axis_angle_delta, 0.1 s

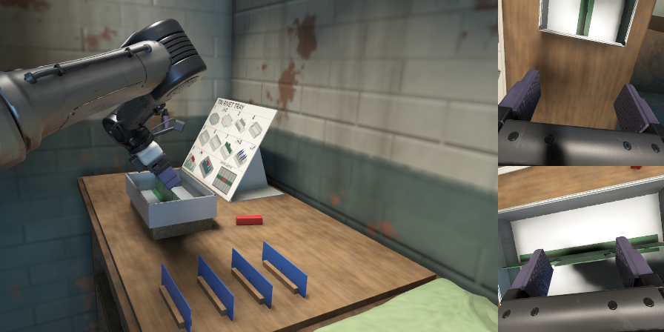R 609 10 924, 50 -26 -83, -46 -89 0, 80. L 700 183 1009, -16 -30 -94, -89 46 0, 94. Camera -37 -682 1203, 80 54 -26, 57 -82 3

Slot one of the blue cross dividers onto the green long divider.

right position: -0.3 -0.4 4.6; rotation: 0.25 0.54 0.80 1.2; gripper: 4.0
left position: 0.0 0.0 0.0
